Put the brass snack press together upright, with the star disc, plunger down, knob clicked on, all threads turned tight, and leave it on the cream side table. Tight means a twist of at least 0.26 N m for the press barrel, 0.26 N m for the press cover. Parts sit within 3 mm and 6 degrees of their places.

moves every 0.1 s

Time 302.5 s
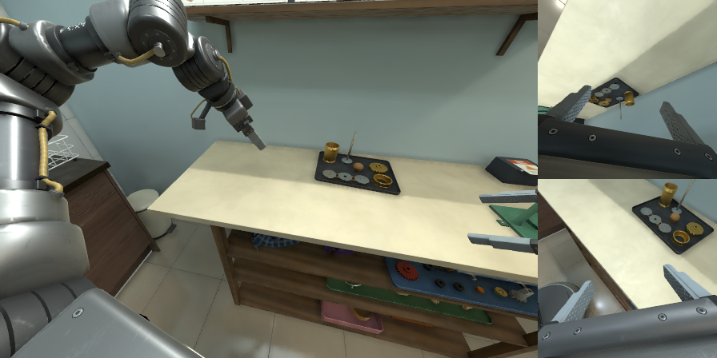C537 R612580317458566562568477570110e657558220 L490559376542581541457478588110e403514333

hold
R500497500 L500497500
R500490500e500491500 L500490500e500491500
R500481500e500482500 L500482500e500482500
R500474500e500476500 L500475499e500476500
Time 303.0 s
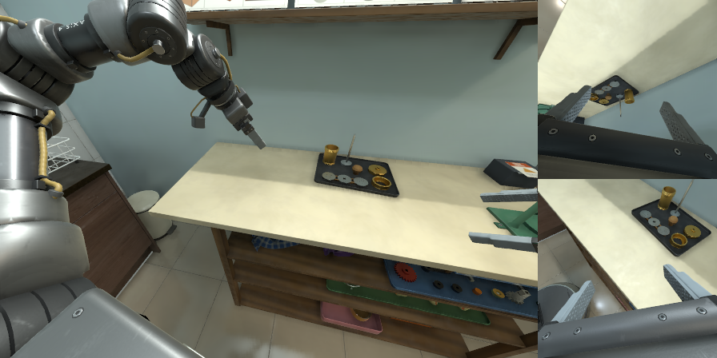C537 R612579317458566563568477570110e657559220 L490558376542581541457478588110e403514333

R500472499e500475501 L499473499e501475499
R500475500e500476501 L500474500e500476499
R500478500e500478500 L500478501e500478500
R500485500e500481499 L500484500e499481501
R500492500e500488498 L500492500e499488502
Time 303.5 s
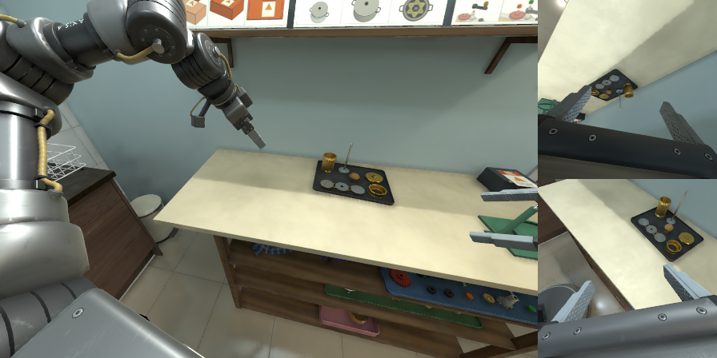C537 R612579317458566562568477570110e657559220 L490558376542581541457478588110e403514333

hold
hold
hold
hold
hold
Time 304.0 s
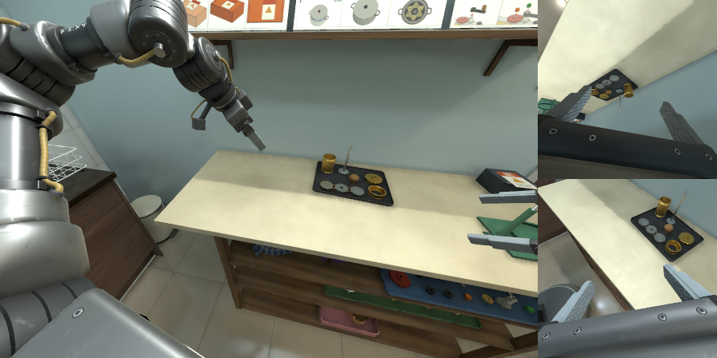C537 R612580317458566563568477570110e657558220 L490559376542581541457478588110e403514333

B502500497
B507500488
B515500474
R502501501 L503501502 B523499461
R503502501 B529499449
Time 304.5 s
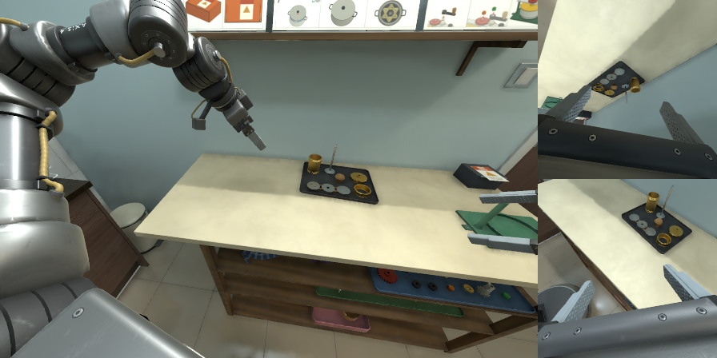C537 R612580317459566563568476570110e657558222 L491559376542581541457478588110e401514330

B534498441
R502500499 L502500500 B539498434
L501499499 B543497428
B544497426
B544497426
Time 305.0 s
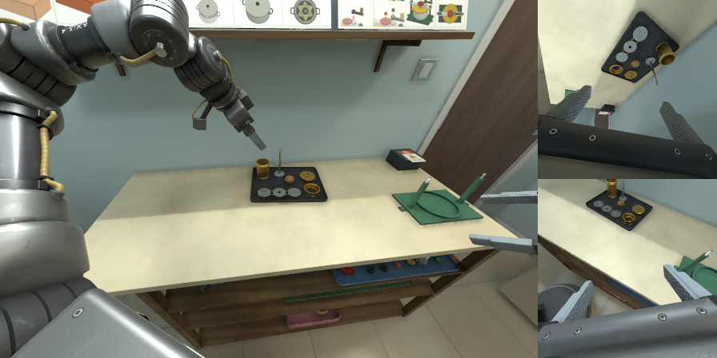C537 R612580317458566562568477570110e657558221 L491559376542581541457478588110e400513328

B542497429
B539497433
B535498440
B530498450
B524499460
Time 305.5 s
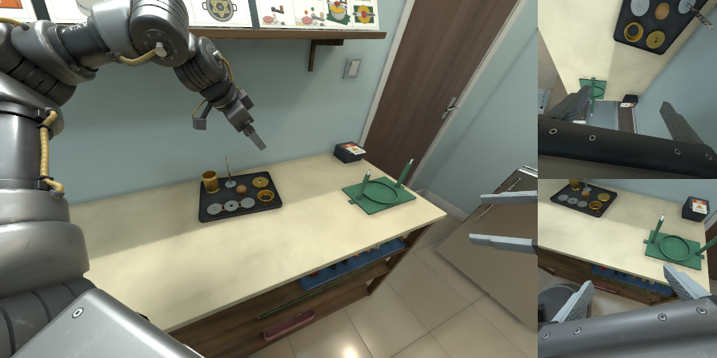C537 R612580317458566562568477570110e656558220 L491559376542581541457478588110e401513330

R498499500 B516499473
L497499498 B508499487
R497498499
hold
hold
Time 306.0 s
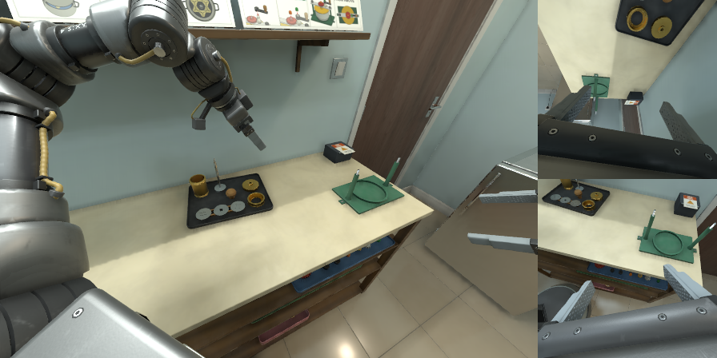C537 R612580317458566563568476570110e658558220 L490559376542581541457478588110e404514333

hold
hold
B500500495
B500500483
B500500471
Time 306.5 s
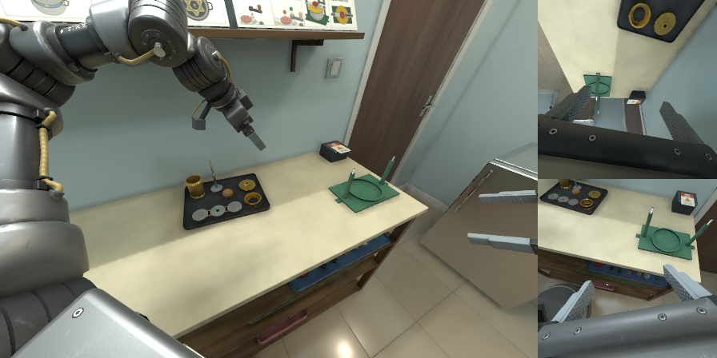C537 R612580317458566562568477570110e658558222 L490559376542581541457478588110e403514332

R502500499 L502499499 B500500471
B500500483
L500500500
R496499501
hold
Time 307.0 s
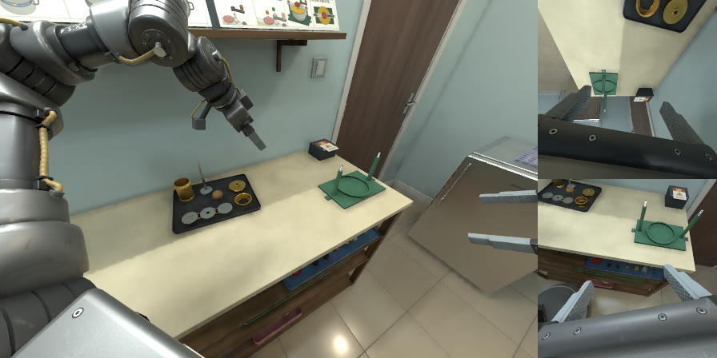C537 R612580317458566563568477570110e658558220 L490559376542581541457478588110e404514333

L499500500
hold
hold
hold
hold
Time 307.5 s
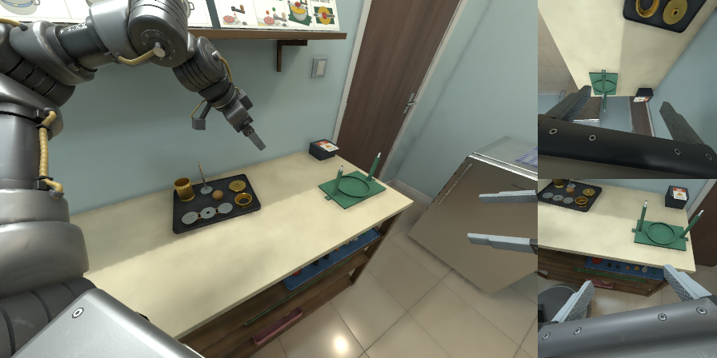C537 R612580317458566563568477570110e657558220 L490559376542581541457478588110e403514333

hold
R501500500
R501500500 L501500500500501500468
L501503501502505501500
L501508504505511502500
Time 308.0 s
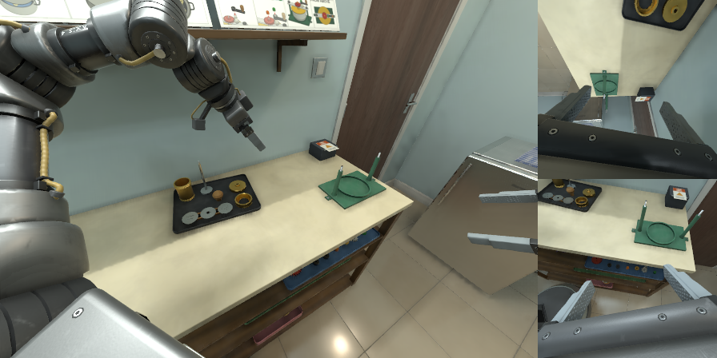C537 R612580317458566563568477570110e657558220 L491560376543581541462476589104e403514333

L502514507510519503500
R499500500 L503518509514526504500
L502521509517529505500
L501522508519530505500
L498523507521529505500e479525499
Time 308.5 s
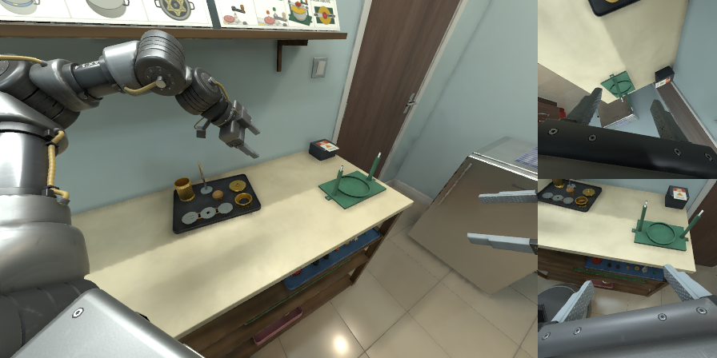C537 R612580317458566563568477570110e657558220 L492570380555574539506450586078e397524335

L496525506522528505500e478525497
L492526504524526506500
L490528503525525507500
L485530502527523508500
L482532501528521509500
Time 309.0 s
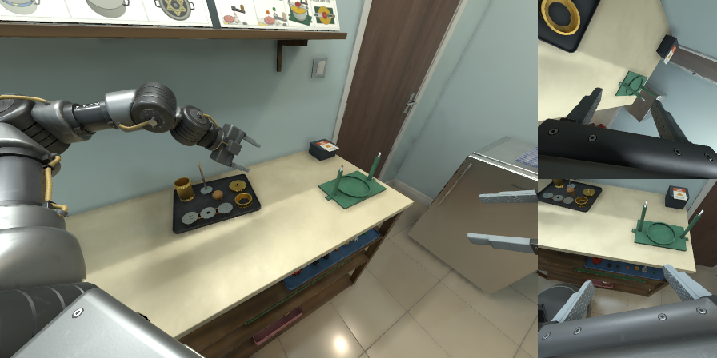C537 R612580317458566562568477570110e657558220 L487584382564564543545424547078e385538333

L477534500529519512500
L473536499529517514500
L470538497528515516500
L466541496528514518500
L462542494527513521500
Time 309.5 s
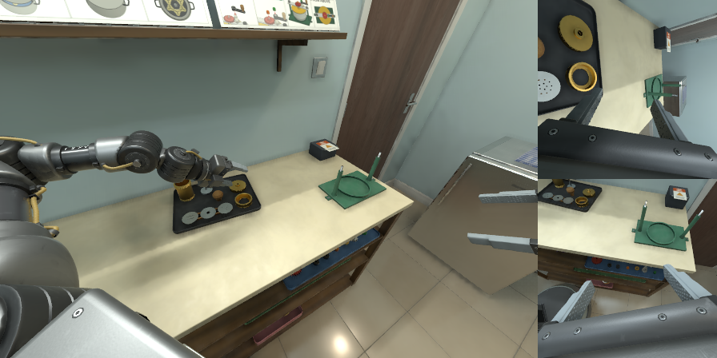C537 R612580317458566562568477570110e657558220 L472603381560557555572431494078e372553324

L459541493526511523500
L456542491524510525500
L455540490522509526500
L455539489520508528500
L456536489518507528500
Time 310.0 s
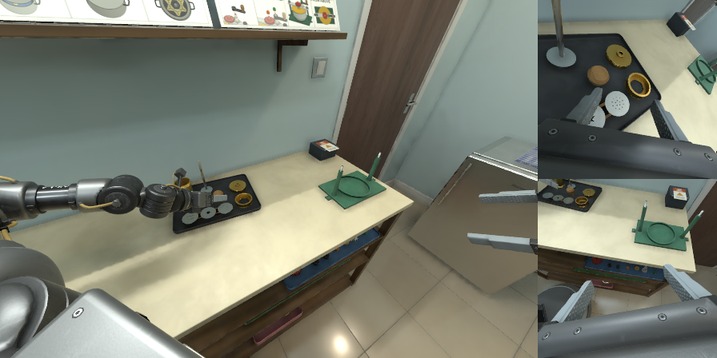C537 R612580317458566563568477570110e657558220 L450623376544557569590477462078e361564309

L465528491513506523500
L474520494509504516500
L486510497505502509500
L495504499
hold
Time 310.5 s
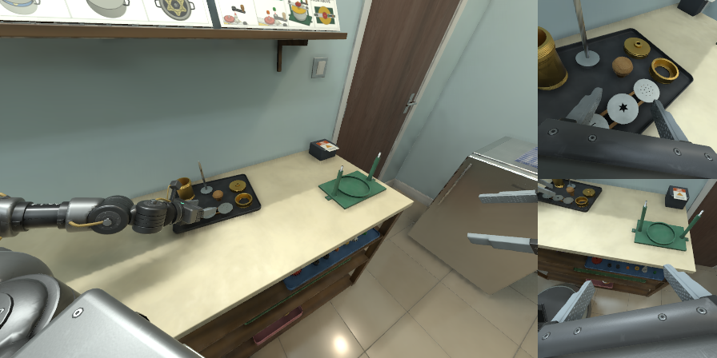C537 R612580317458566563568477570110e657558220 L440631374536557574590500456078e358565303

hold
hold
L500506501
L501512502500501500500
L501515503
L501515503
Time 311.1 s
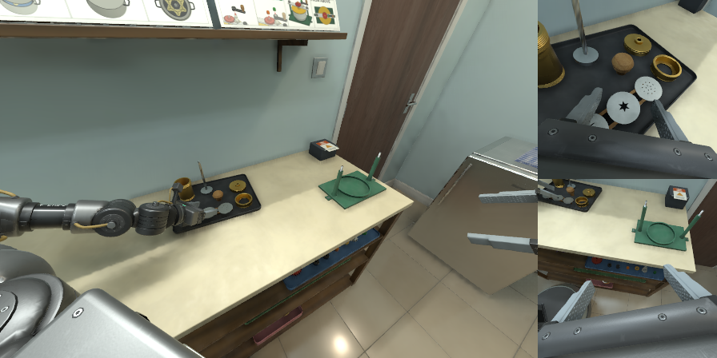C537 R612580317458566563568477570110e657558220 L441634375536558573590500456078e359566305

L501514503
L501511501
L501507501
hold
hold
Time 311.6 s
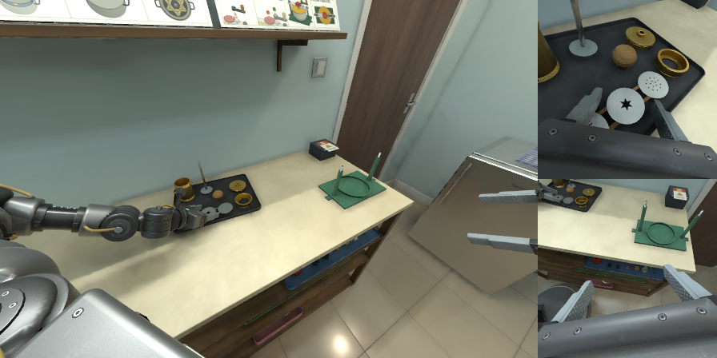C537 R612580317458566563568477570110e657558220 L441639376536558573590500456078e361567308

L500499500500500500477
hold
hold
hold
hold
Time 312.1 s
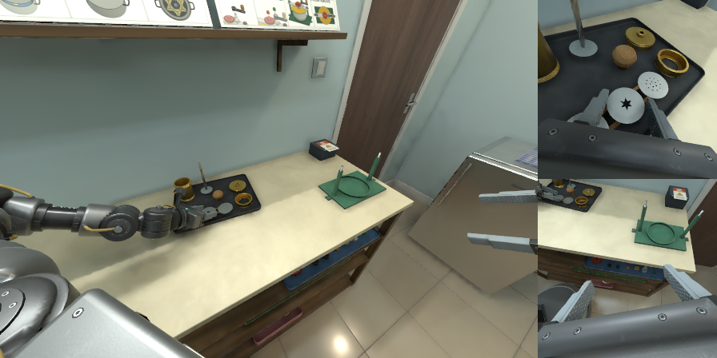C537 R612580317458566563568477570110e657558220 L441639376536558573590500456058e361567308

hold
L501492500
L505484501
L518479506
L531480512
L543486517
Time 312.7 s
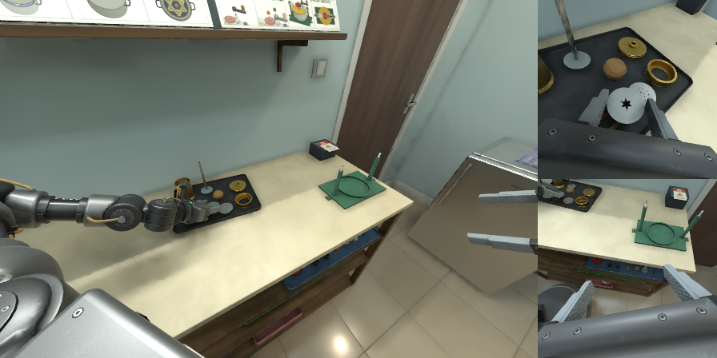C537 R612580317458566563568476570110e658558220 L448632378536557573590500456058e363566312

L548492518500499500500
L548496517
L543496516
L532499512
L519503507
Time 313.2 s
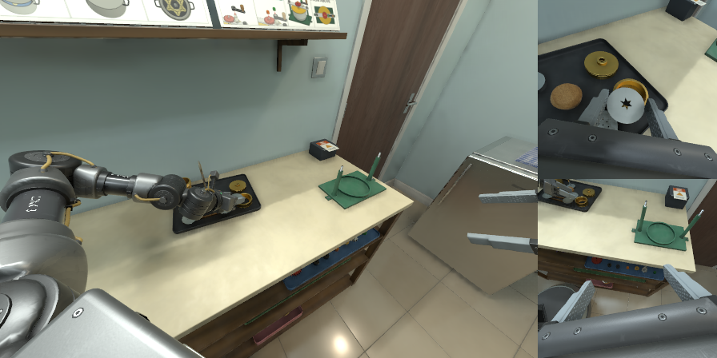C537 R612580317458566563568477570110e657558220 L469630386536557574590500456058e381564333

L508504502
hold
hold
hold
hold
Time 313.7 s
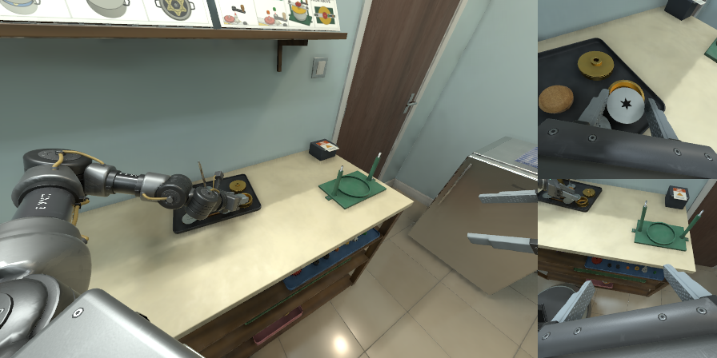C537 R612580317458566563568477570110e657558220 L471631387536557574590500456058e383565335

L503502506
L506504512
L508506514
L507508513
L504508509
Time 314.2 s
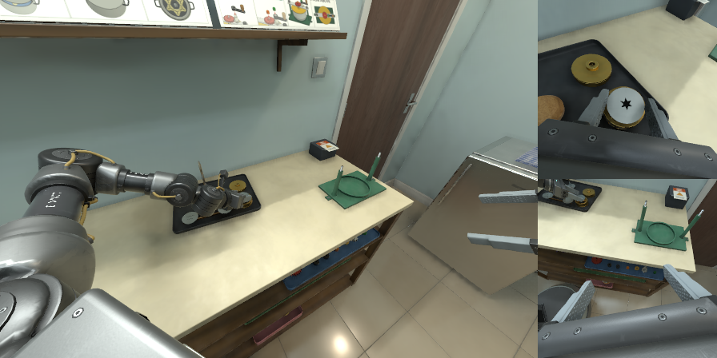C537 R612580317458566562568477570110e657558220 L474634393536557574590500456058e387566338

L502508504
hold
hold
hold
L500500500500500500534
hold
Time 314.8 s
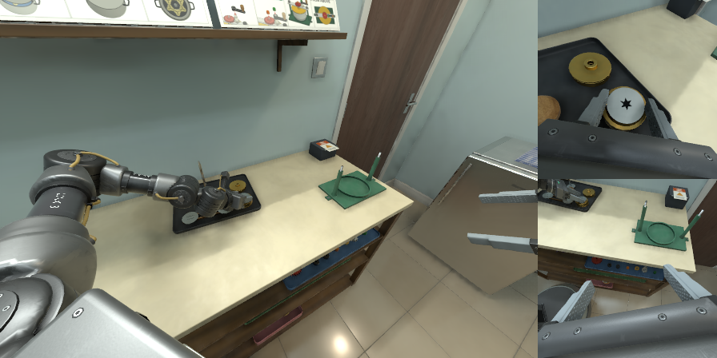C537 R612580317458566563568477570110e657558220 L474635393536557574590500456058e388567338

hold
hold
hold
hold
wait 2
L499504498
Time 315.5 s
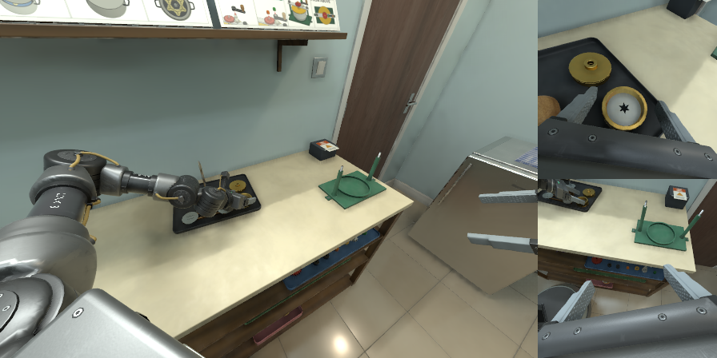C537 R612580317458566563568477570110e657558220 L474635393536557574590500456092e388567338

L498509497
L499511498e503504501
L500510501
L501506502
hold
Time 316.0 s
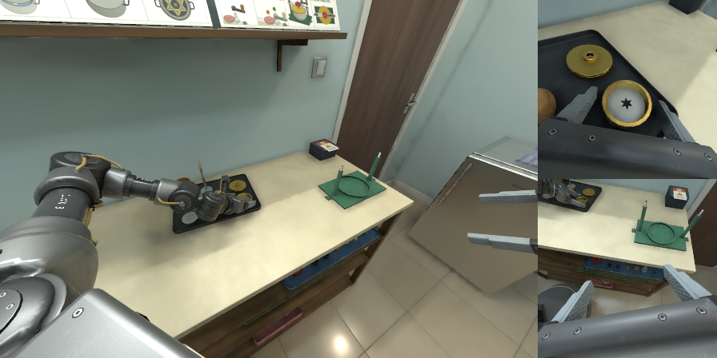C537 R612580317458566562568477570110e657558220 L474640393536557574590500456092e389569339

hold
L500499499500500500470
hold
L500500500
hold
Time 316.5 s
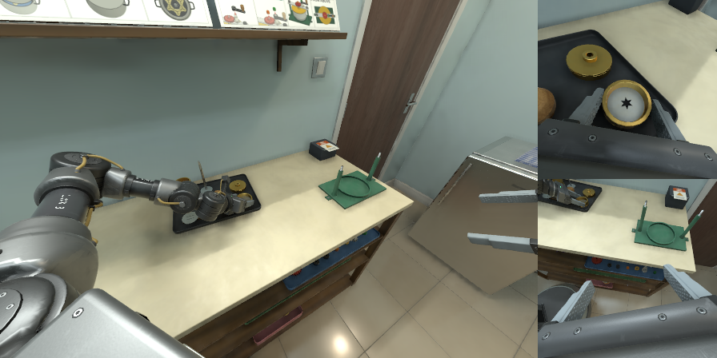C537 R612580317458566563568477570110e657558220 L474639393536557574590500456073e389569339

hold
hold
L502491500500501500500
L506481498500502500500
L518470495500506500500
L532467490500510501500
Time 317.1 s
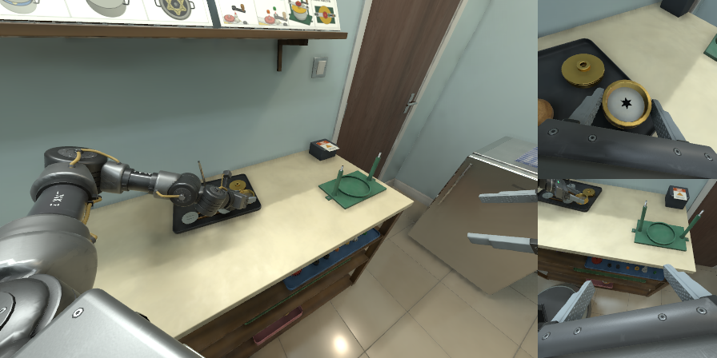C537 R612580317458566562568477570110e658558220 L479632391540558571587500451073e389566339

L544471487500515500500
L550482485500517500500e523488515
L551498484500519500500e525497515
L550511484500519500500
L545522485500518499500
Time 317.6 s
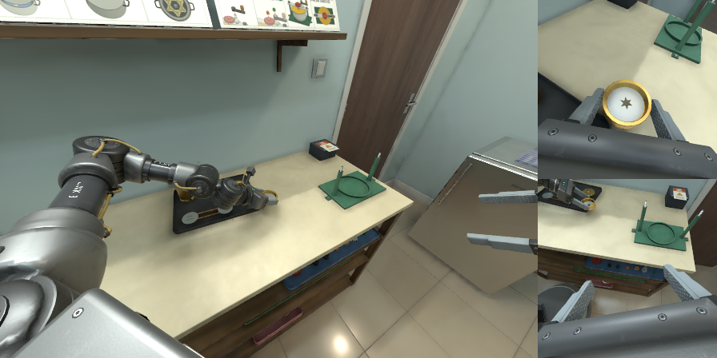C537 R612580317458566563568477570110e657559220 L503629384559558556569500427073e401563346

L540526486500516499500
L529523490501512499500
L518518493501508499500
L508514497
L502512499
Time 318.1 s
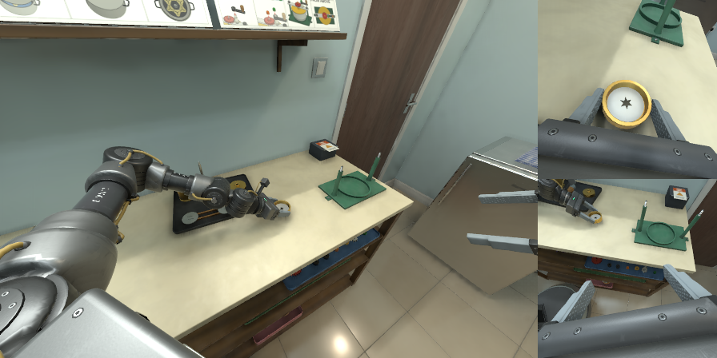C537 R612580317458566563568477570110e657559220 L515640381567557546557500418073e409571349

L500507499
L499503500
hold
hold
L499500500500501500519
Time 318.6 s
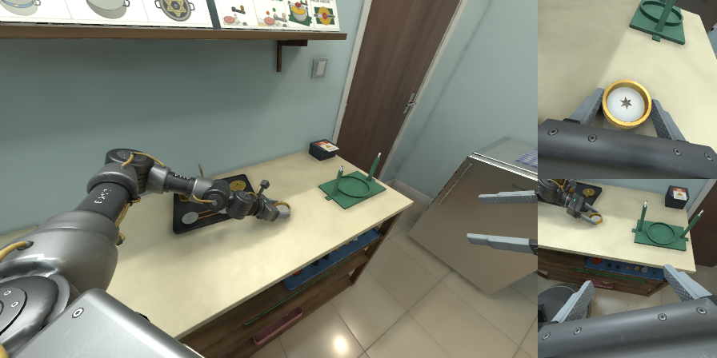C537 R612580317458566563568477570110e657559220 L515641381567557546557500418073e409573349

hold
L500500500500500500500
hold
hold
hold
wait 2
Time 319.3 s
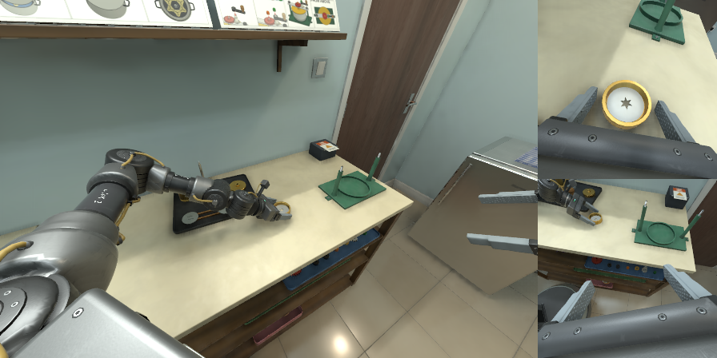C537 R612580317458566563568477570110e657559220 L515641381568557546556500417092e409573349

R492504504500500501484 L492495495499499501500
R483510510500500502500 L484488490497499502500e487483497
R470518517500500503500 L472480486494498503500
R462523523500499504500 L462474485491496505493
R456526526500499505500 L454471488488495507500
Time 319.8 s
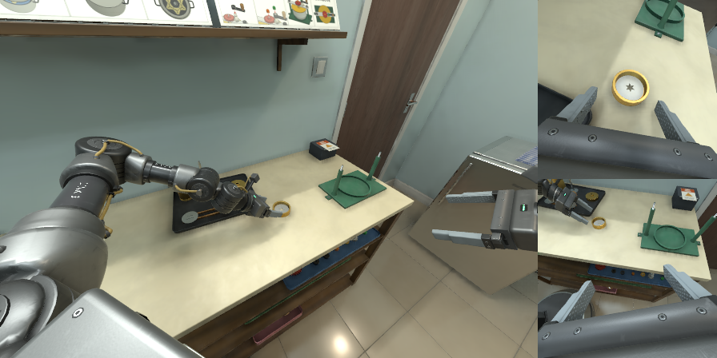C537 R599587325455564562568480570110e656562228 L502632375563565543560495420092e401563346

R455527527501500505500 L450471494487494507500
R455528526501500505500 L448473501487494508500
R456528526500500505500 L447475507486493509500e476469481
R456528527500499505500 L446477513486492510500
R456527527501499505500 L446479517486492510500
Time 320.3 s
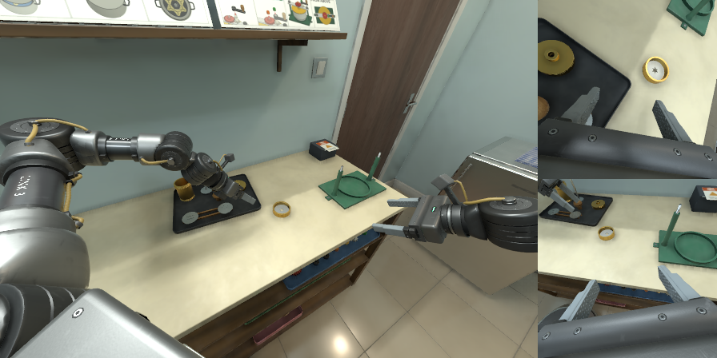C537 R577602338449560562569486571094e650574247 L476620377548581533570487429085e387549337

R456527527501500505500 L446481519487492510500
R456527526501500505500e477524533 L446483519487491510500
R456527526500500505500 L445487519487491511500
R456527527501500506500 L443490519488491511500e502485498
R456527527501500506500 L443495519488490511500e506486501
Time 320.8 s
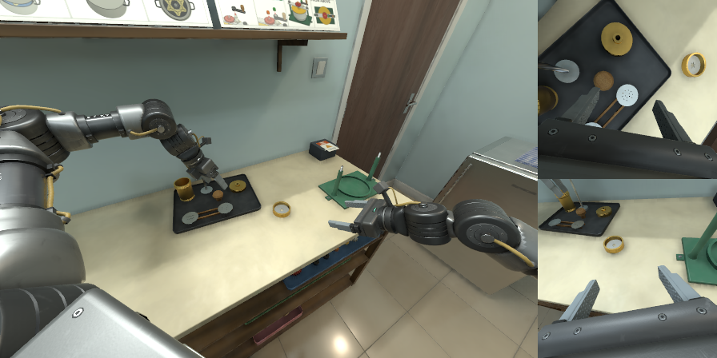C537 R554616352443554562570492571094e638587263 L449613387529594520582486444085e383542332

R456527526501499505500 L442500520489490512500
R456527527501499505500 L442504520489490512500
R456527527501500506500 L442506520490491512500
R457528526501500506500 L443507519491491512500
R460525525501500505500 L447506517492491512500
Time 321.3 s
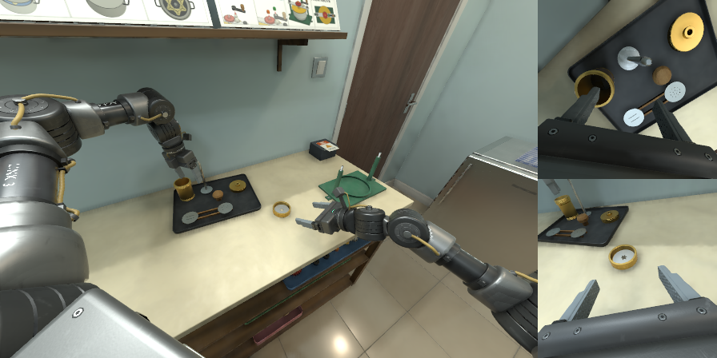C537 R532629365438548562569498572094e620600276 L420615396509599505591494460085e390538336

R468519520501500504500 L458504514494492510500
R478513514501500503500 L471502510496495507500
R490507507 L485501505498498504500
R497502502 L495499502499499502500
R500500500500500500500
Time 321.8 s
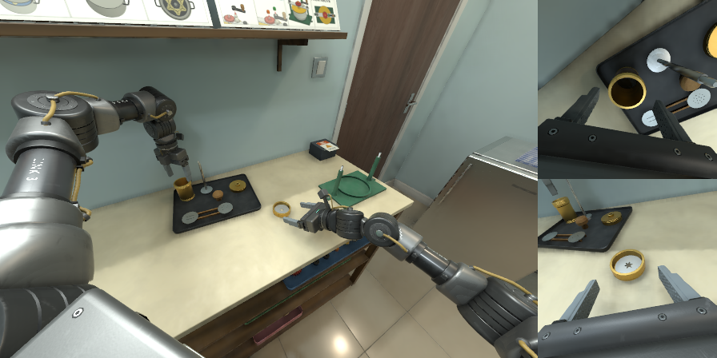C537 R524634370436545562569500572094e610605280 L410616400500600500594500466085e397538341

hold
hold
R496503504 L500510500
R491506509 L500519500
R486510514 L499524500e498510502
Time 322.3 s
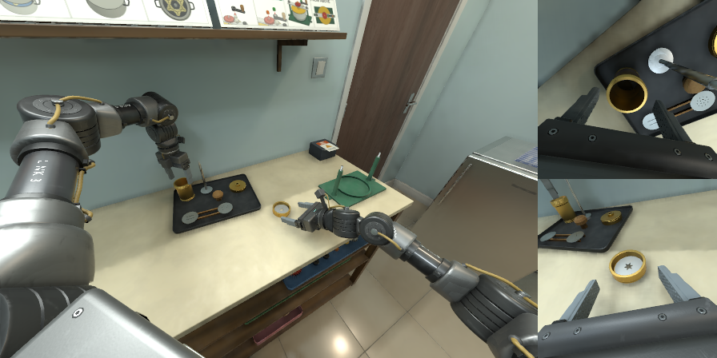C537 R522636373436545562569500572094e608606282 L410621400500600500594500466085e397540342

R483511517 L499522501e499506501
R483511516 L500514500e500503501
R486508514 Le499503500
R489505511
R491504509 L500499500
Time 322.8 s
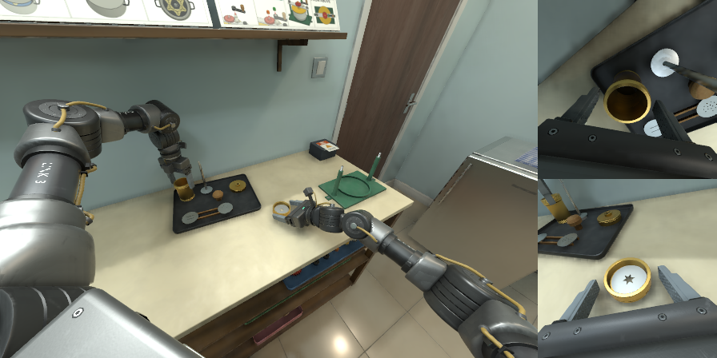C537 R514640380436545562569500572094e598606287 L410626400500600500594500466085e397542342

R494503505
hold
hold
R501499500500500500468 L500499499500500500471
hold
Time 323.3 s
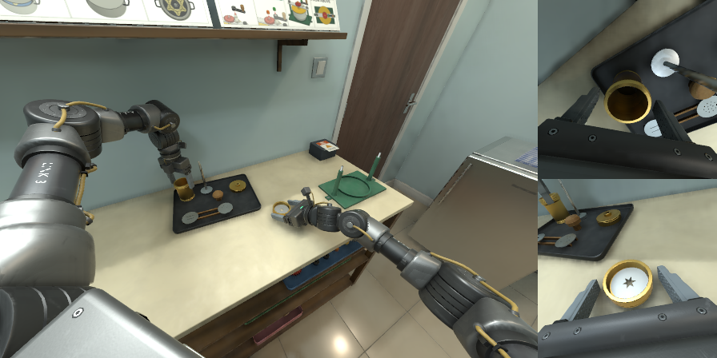C537 R513641381436545562569500572084e595606288 L410626400500600500594500466085e397542342

hold
L500500500
hold
hold
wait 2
L504491498
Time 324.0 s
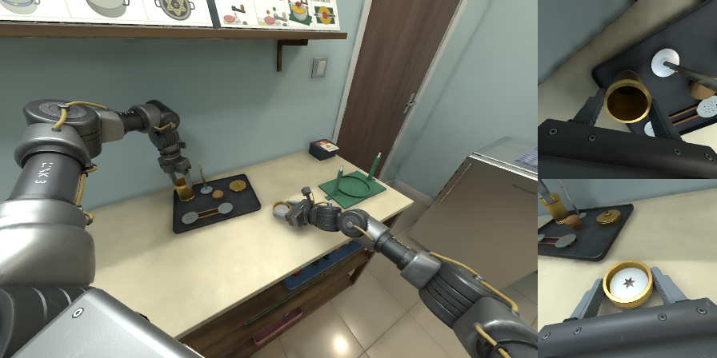C537 R513641381436545562569500572073e595606288 L410626400500600500594500466066e397542342

L509481496500498500500
L524473490500495500500
L539470483500492500500e502480495
L549473478500491500500e505478496
L552478476500490500500e509478498
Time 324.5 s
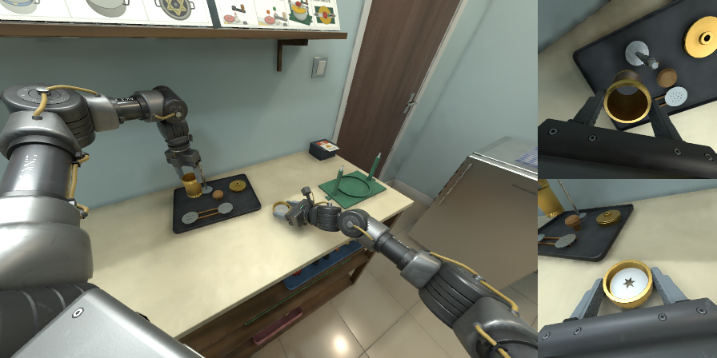C537 R513641381436545562569500572073e595606288 L426614393500600500597500477066e397535340

L553482476500489500500e513480500
L553484476499489500500e517482502
L555486477499489500500e524480504
L557487479500489500500e529481506
L558491482500489500500e533486508
